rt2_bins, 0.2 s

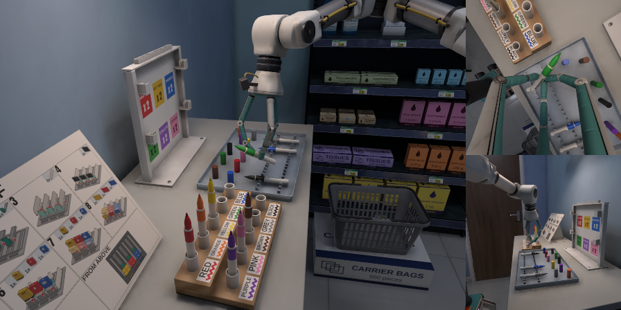R 575 -160 99, 6 27 -96, 49 -84 -21, 10, tips 0 -16 199, 7 6 198, -7 5 197. Base. Camera 450 578 487, 22 -86 -46, -97 -24 -3

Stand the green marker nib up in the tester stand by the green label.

0 133 142 132 145 112 147 255 128 128 128 128 128 128 128 128 128 128 128 128
